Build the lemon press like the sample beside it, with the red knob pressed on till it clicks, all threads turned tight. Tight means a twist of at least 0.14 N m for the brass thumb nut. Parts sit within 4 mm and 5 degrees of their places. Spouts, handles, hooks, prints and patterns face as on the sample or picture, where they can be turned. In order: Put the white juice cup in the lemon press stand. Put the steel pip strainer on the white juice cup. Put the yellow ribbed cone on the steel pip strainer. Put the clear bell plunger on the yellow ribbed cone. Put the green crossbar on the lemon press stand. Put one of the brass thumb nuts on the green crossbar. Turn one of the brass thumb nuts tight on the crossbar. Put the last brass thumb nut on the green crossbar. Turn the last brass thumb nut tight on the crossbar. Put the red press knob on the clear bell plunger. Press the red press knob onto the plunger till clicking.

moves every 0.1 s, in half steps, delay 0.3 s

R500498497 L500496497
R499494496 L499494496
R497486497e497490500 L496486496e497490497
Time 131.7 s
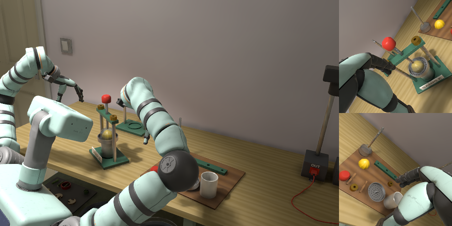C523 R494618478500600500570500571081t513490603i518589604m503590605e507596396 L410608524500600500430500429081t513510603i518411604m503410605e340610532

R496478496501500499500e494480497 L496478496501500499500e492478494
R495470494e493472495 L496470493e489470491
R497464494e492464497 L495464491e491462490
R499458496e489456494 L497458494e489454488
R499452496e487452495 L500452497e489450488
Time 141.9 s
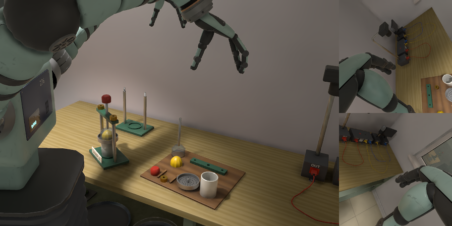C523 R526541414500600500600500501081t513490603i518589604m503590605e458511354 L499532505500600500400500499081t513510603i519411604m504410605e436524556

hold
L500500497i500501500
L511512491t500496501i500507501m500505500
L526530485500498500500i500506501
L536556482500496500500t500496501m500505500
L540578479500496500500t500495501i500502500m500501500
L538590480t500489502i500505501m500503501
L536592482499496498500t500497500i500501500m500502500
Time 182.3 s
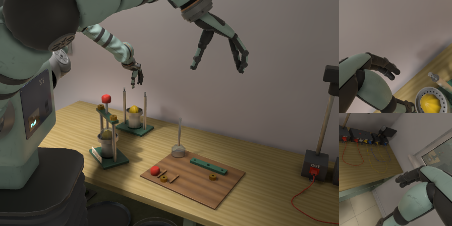C523 R526541414500600500600500501081t513490603i518589604m503590605e458511354 L466616612500600503460503408052t512493605i520428606m505428606e397534567

L564494419500504500500
L562498421499504498500
L562502421499504498500
L562504421
L562508421497504500500
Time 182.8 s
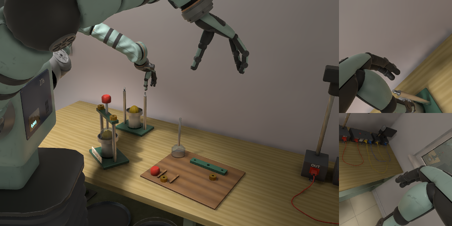C523 R526541414500600500600500501081t513490603i518589604m503590605e458511354 L484613591500600502457502410052t512493605i520428606m505428606e405540570

L562512421
L561514422500504500500
L561518422500504500500
L560522425499504498500
L555528431499504498500
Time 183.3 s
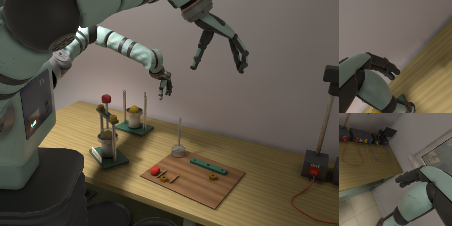C523 R526541414500600500600500501081t513490603i518589604m503590605e458511354 L500616572500600501455500411052t512493605i520428606m505428606e418551572

L538530448499504498500
L522528467
L508516484
L499502496502502499500
hold
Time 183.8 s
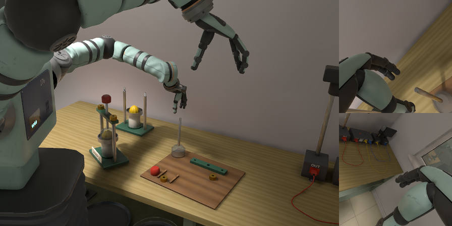C523 R526541414500600500600500501081t513490603i518589604m503590605e458511354 L515625554500600500452500412052t512493605i520428606m505428606e438565567

hold
L501518502t500498500i500502500m500503500
L504542505t500493500i500508500m500509500
L502554503499498498500t500489500i500511500m500513500
L500556500t500489500i500512500m500513500
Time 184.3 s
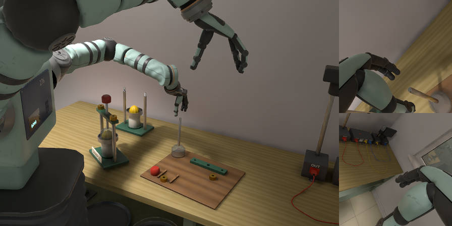C523 R526541414500600500600500501081t513490603i518589604m503590605e458511354 L515626554500600500451500413052t512493605i520428606m505428606e438566567

L499548498500500500500t500490500i500506500m500506500e508524494
L496538498t500497500i500506500m500504499e506516495
L496520498t500496500
L498504497t501497499i499503499m500504499
Lt500498500i500501500m500501500
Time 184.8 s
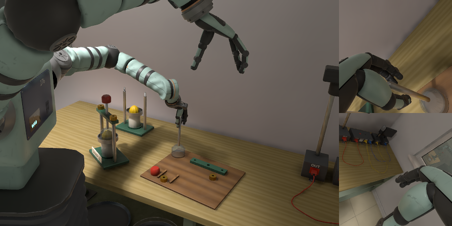C523 R526541414500600500600500501081t513490603i518589604m503590605e458511354 L516642555500600500451500413025t512480605i520442606m505442606e440574565

Lt500499500
Lt500498500i500502500m500502500
Lt500495500i500506500m500505500
Lt500495500
Lt500495500i500506500m500505500
Lt500495500i500506500m500505500
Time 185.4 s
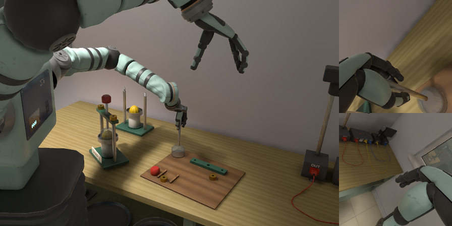C523 R526541414500600500600500501081t513490603i518589604m503590605e458511354 L516643555500600500451500413016t513476605i520447605m505447605e440574565

Lt500495500i500506500m500505500
Lt500495500i500506500m500505500
Lt500498499i499502499m500501499
Lt500493497i499503498m500502498
Lt501492497i499503498
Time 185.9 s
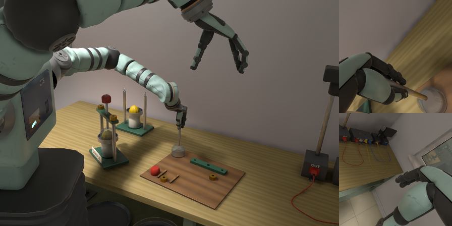C523 R526541414500600500600500501081t513490603i518589604m503590605e458511354 L516643555500600500451500413005t513471605i521454606m505453606e440574565

Lt501493498i500500499
Lt501495499
hold
Lt501494498i500499499
Li500499499
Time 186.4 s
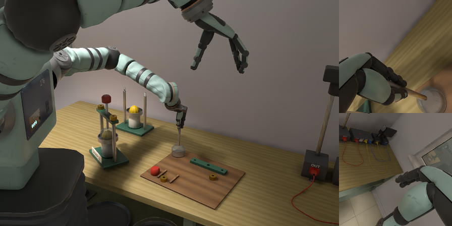C523 R526541414500600500600500501081t513490603i518589604m503590605e458511354 L516643555500600500451500413003t512471605i520457606m505453605e440574565

L497492500
L494470502
L491442507500498500500
L476422521500494500500
L463414537500494500500t502493498i500499499
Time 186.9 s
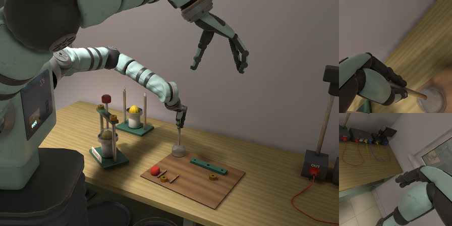C523 R526541414500600500600500501081t513490603i518589604m503590605e458511354 L516641555500600500451500413003t512471604i520457606m505453605e440573566

L455414546500494500500i500499499
L451416551500494500500t502492498i500499499
L449420555500494500500i500500499
L448424556501494502500i500500499
L446426558501494502500t502493498i500500499
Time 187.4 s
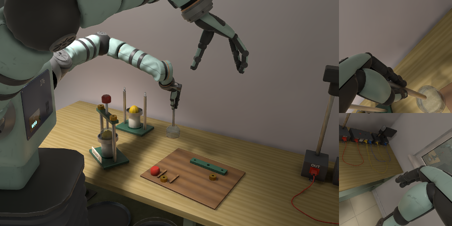C523 R526541414500600500600500501081t513490603i518589604m503590605e458511354 L506619566501600500456500410003t512471604i520457606m505453605e427558571

L447430559500492500500
L446432560500492500500
L441434561501494502500
L440436563501494502500
L441438564500494500500
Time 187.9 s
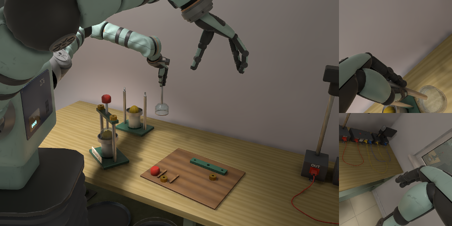C523 R526541414500600500600500501081t513490603i518589604m503590605e458511354 L494602581501600500461500408003t512470604i520457606m505453605e413545571

L439442565500492500500
L438446567500492500500e456478483
L436454571501492502500
L434464572501492502500
L438486567500492500500
